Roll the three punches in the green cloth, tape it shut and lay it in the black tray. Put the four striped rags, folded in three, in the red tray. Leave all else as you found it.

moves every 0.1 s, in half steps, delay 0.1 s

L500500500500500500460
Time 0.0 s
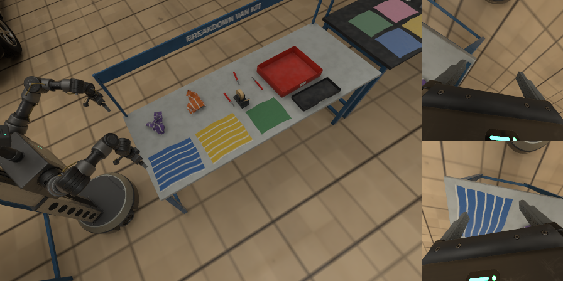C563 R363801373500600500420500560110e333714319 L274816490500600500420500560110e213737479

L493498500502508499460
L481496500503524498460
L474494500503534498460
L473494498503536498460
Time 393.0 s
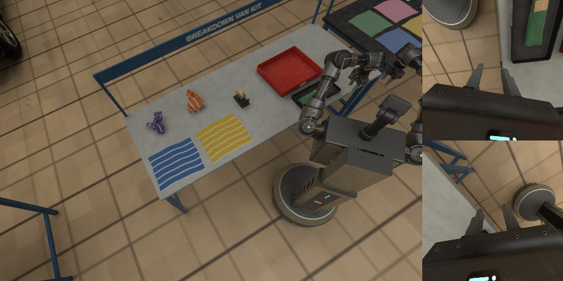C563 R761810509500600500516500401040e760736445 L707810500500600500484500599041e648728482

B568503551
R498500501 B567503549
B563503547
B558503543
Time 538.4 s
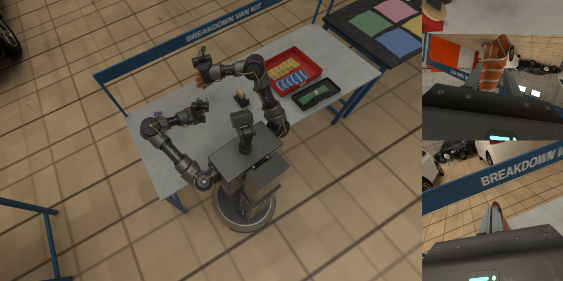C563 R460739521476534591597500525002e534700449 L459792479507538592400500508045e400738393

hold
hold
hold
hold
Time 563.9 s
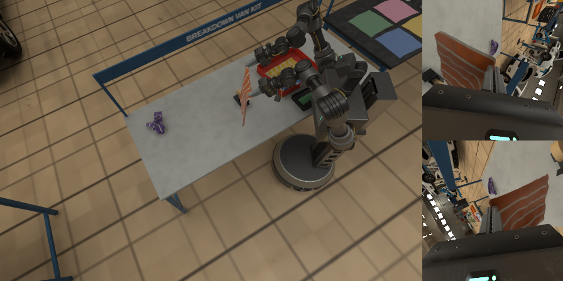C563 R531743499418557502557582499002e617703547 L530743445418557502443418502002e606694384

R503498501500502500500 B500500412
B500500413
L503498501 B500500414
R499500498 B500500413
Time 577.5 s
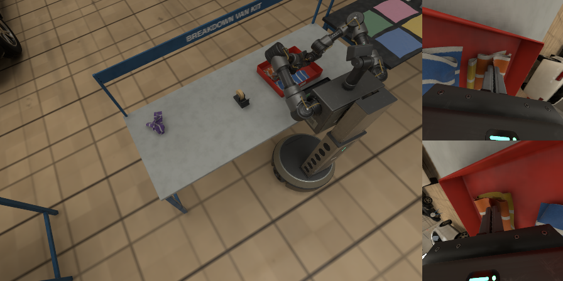C563 R641841594467577555538564433002e708750579 L593841566468577556461436566002e575744516

R500498496 L501498497
R502496496 L502498496
R504496495 L506496494
R505496490 L507494488
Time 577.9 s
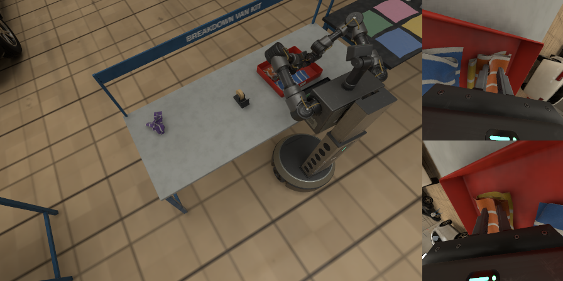C563 R641841594468576556539564434020e707750578 L593841566468577555461436566020e575743516

R509494485 L507494486
R510492479 L510494482
R512492478 L512492478
R512492478 L512490478
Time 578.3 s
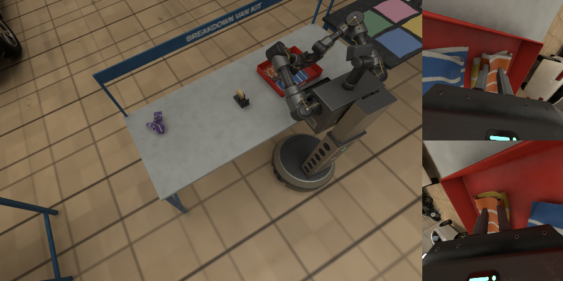C563 R643840591468576556539564434020e706748578 L595840563468577556461436566020e577742516

R511488481 L512488478498500501500
R510484479497500499500 L512486478497500499500
R510482479496500498500 L511482481496500498500
R508482483496500498500 L509482485496500498500
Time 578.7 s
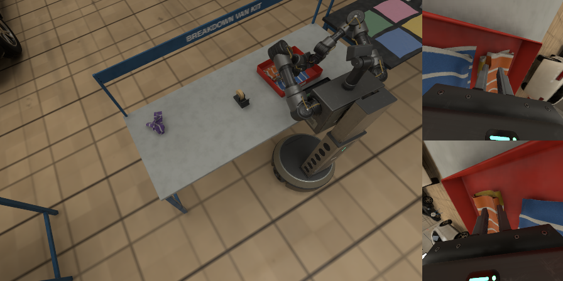C563 R646838586468577555539564434020e706745577 L597838558468577555461436567020e579739515

R506486487496500498500 L506486487
L503492493497500499500
R503498498
L500500500
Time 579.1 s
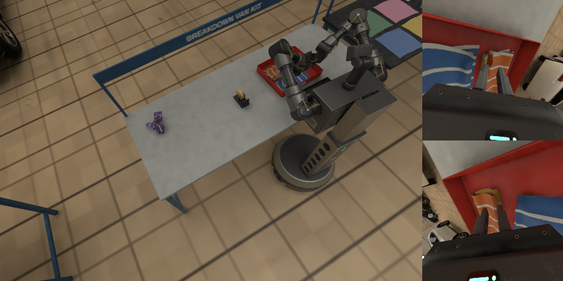C563 R647835584469578554540562432020e707742575 L599835556469579553461438568020e579736514

R500500500
R499498498500500500525 L499498498500502500510
R501486494497500502500 L494488499500506500500
R504472488492498505500 L486474500502510499500
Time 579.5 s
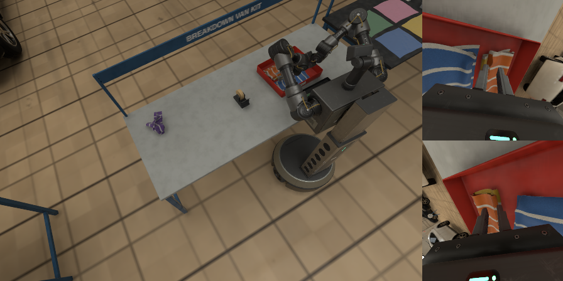C563 R647835584469579554540562432020e707742575 L599834556469579553461439569020e579736514

R506452480486496511500e567470497 L476456499503516501500e451468460
R509438473481494515500e586466492 L470444498503520501500
R510432472479494516500e596470490 L467438497503522501500
R510432472479494516500 L466438498503524501500
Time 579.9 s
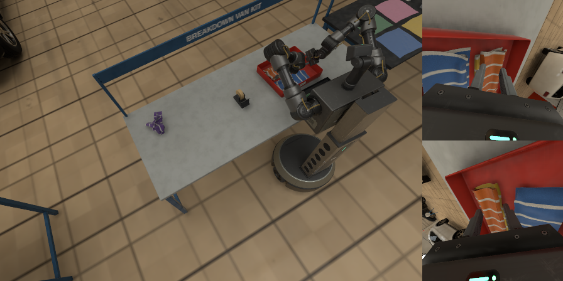C563 R648826580462581545537558428045e719736575 L594826556475578557468438571030e569730506

R508432471479494516500 L466440498503524501500
R509434473478494514500 L466442498503522501500
R508446476482496512500 L473450498503518501500
R506460484487496509500 L482464497500514500500
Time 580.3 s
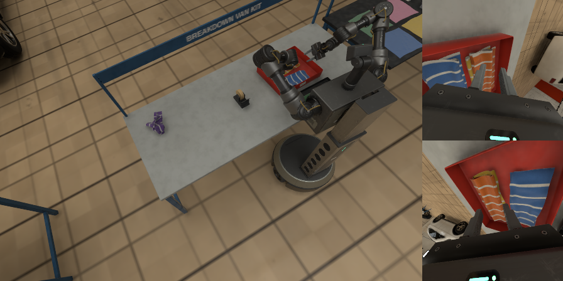C563 R650812574452582531534550421045e737733572 L587814555484577562481436574030e552726491

R502480492492498505500 L490480499500508500500
R502494499
hold
R500500500
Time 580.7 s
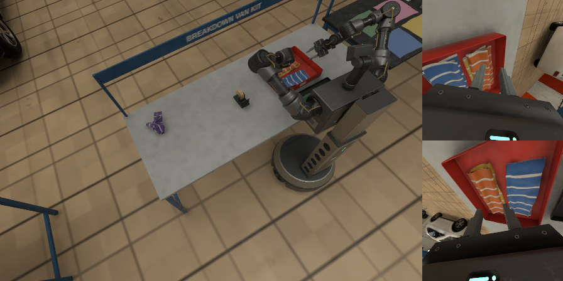C563 R651806572448582525533547418045e744733571 L585809555488577563486436575030e546726484

L500500500
B500500503
B500500509
B499500516
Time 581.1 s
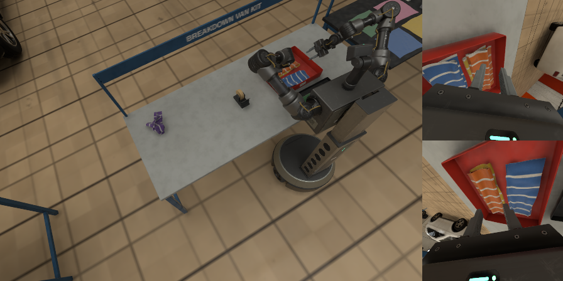C563 R651806572448582525533547418045e744733571 L584809555488577563486436575030e546726484

B499500523
B499500530
L498500497 B499500536
R497500499 L497500499 B498500542
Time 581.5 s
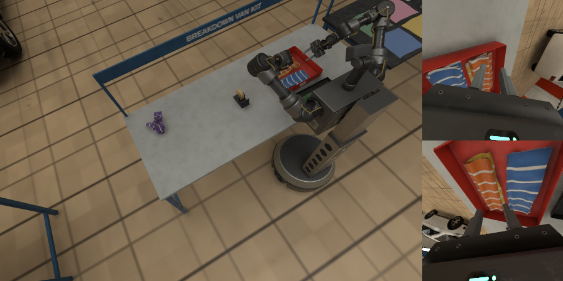C563 R643806570447582522539547420045e736733575 L578809549484577562481436574030e544726476

B498500548
B497500554
B497500558
L501500497 B497500563
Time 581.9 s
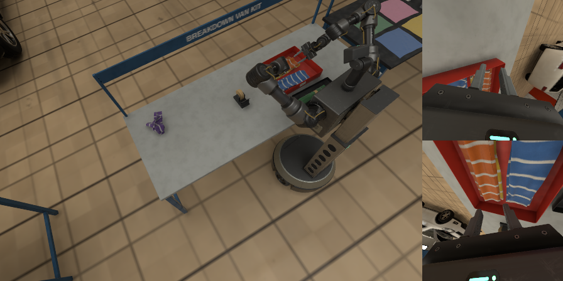C563 R627806563444582514549547426045e717733581 L565809534476577560471436571030e542726456

B498500568
L499500498 B497500572
R497500499 B497500576
B496500579
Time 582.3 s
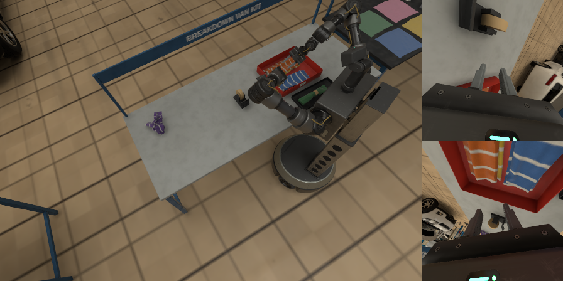C563 R605806551442582503563547438045e691733586 L550809509465577554458436564030e543726429

B496500582
B496500584
B497500586
R502500499500498500500 L499500498 B497500586
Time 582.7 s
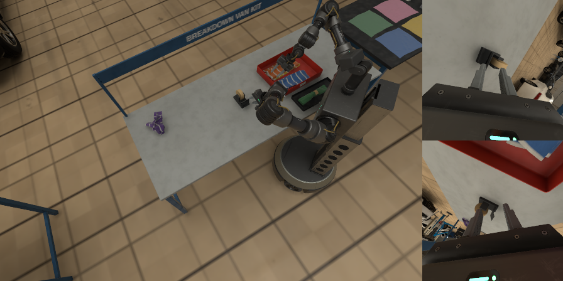C563 R582806530443582489576547454045e657733585 L540809477453577544444436552030e551726397

B496500588
B496500587
R502498499 B496500586
B496500586
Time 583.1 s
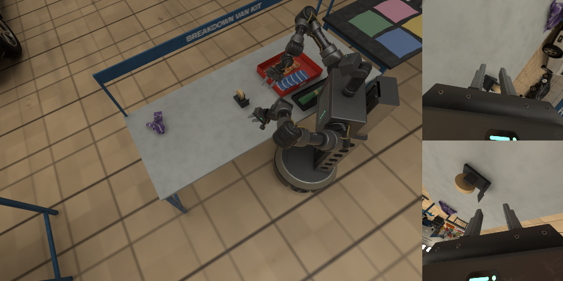C563 R565806503448582475585546476045e623733575 L537809440443577530432436536030e568726366

B496500585
B497500582
B497500580
B497500576
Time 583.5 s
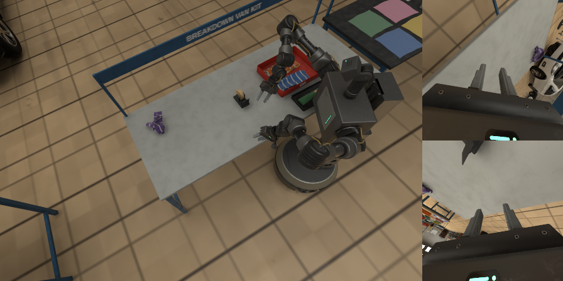C563 R555806473456582463589546498045e594733557 L543809405438577515426436518030e592726341

B497500572
L501498502 B497500569
B497500565
B497500560
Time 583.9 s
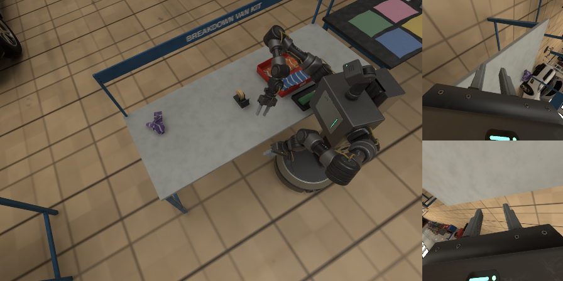C563 R552806446465582454587546517045e572733536 L556809377436577502423436502030e617726325

B497500554
L499500503 B497500549
R499500503 B498500544
B499500537
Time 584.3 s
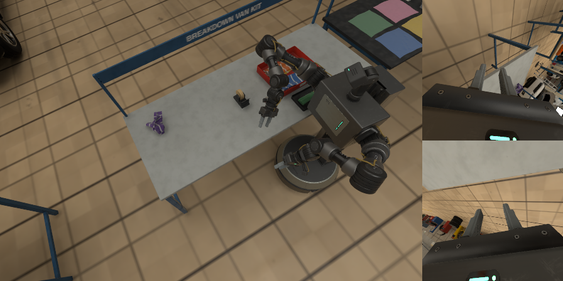C563 R555806425473582449583547531045e559733518 L569809358436577491424436489030e638726317

B499500530
B499500524
B499500517
R500498504498502501500 L499498503 B499500510
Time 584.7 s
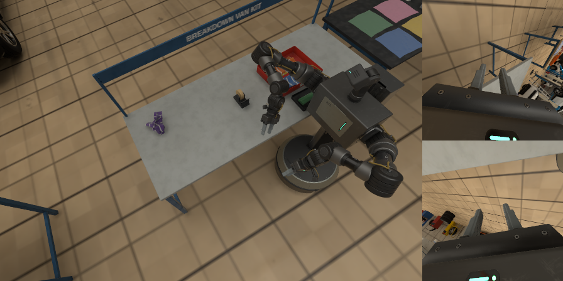C563 R557806413478582447580546539045e553733506 L578809348437577485426436482030e651726313

hold
R499500503 B503500501
B508500500
B513500499
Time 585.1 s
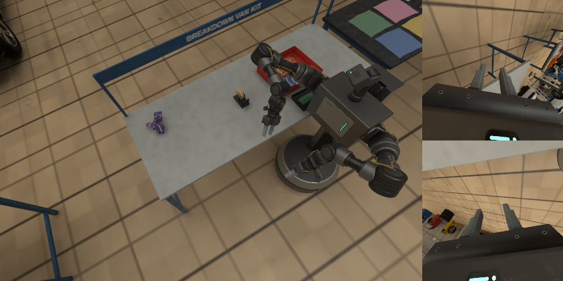C563 R558806411478581446579547539045e552733504 L580809346438576484426436480030e653726313

B518500499
B523500499
B527500499
B533500499
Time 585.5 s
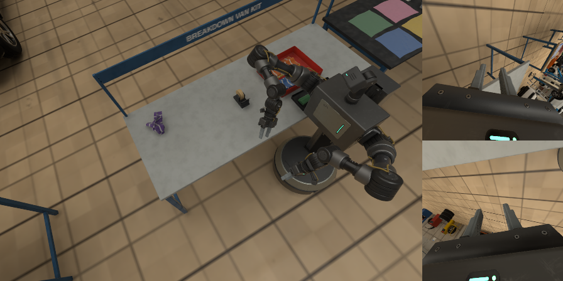C563 R552806407478581446579547539045e545733500 L574809342438577484426436480030e647726309

B538500499
B542500499
B546500499
B550500500
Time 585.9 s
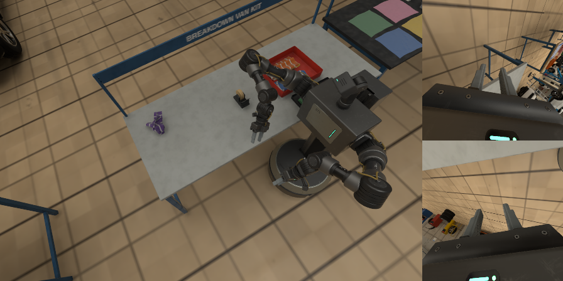C563 R538806400478581446579547539045e532733492 L560809335438577484426436480030e633726302

L500500500 B554500500
B558500500
B561500500
B564500500
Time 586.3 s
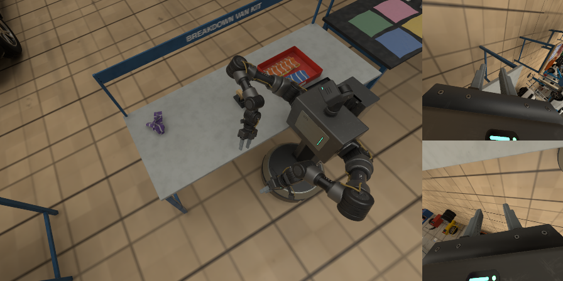C563 R519806389478581446579547539045e513733481 L541809323438577484426436480030e614726291

B567500500
B570500501
B572500501
B572500501
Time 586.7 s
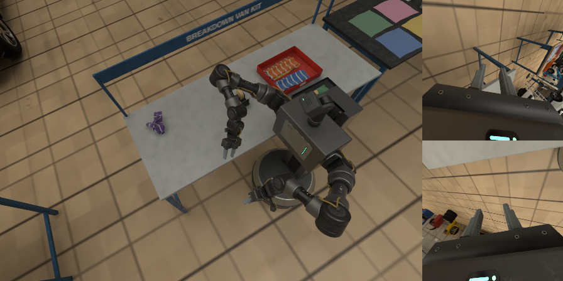C563 R494806375478581446579547539045e488733467 L516809309438576483426436480030e589726276

B575500500
B576500500
B576500500
B578500501
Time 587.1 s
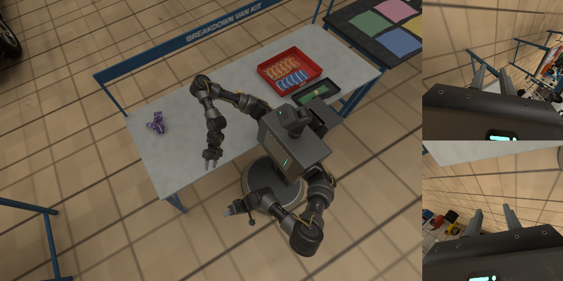C563 R467806359478581446579547539045e461733451 L489809293438577484426436480030e562726261

B576500501
B577500501
B576500500
B574500500
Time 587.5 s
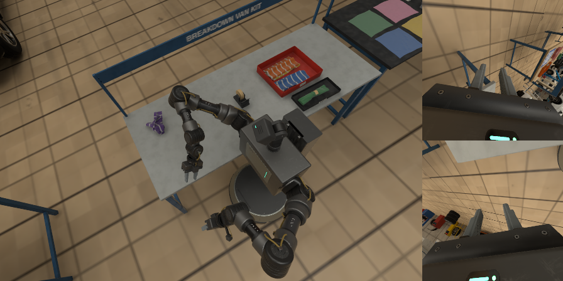C563 R439806342479581446579547539045e432733435 L461809277438577483426436480030e534726244

B573500500
B572500501
B570500501
B568500500
